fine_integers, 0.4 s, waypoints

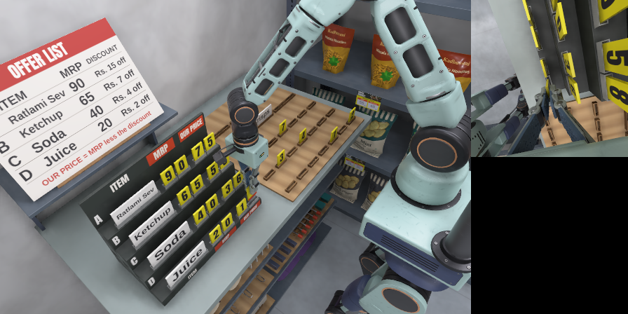R 407 193 109, -1 0 -100, 100 2 -1, 4. Base. Camera -25 639 847, 52 -48 -70, -75 -66 -10
40746,19270,10855,-21979,-22367,85,381,0,0,0

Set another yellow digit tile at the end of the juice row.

40715,19272,7976,-21972,-22363,112,1,11,-4,0
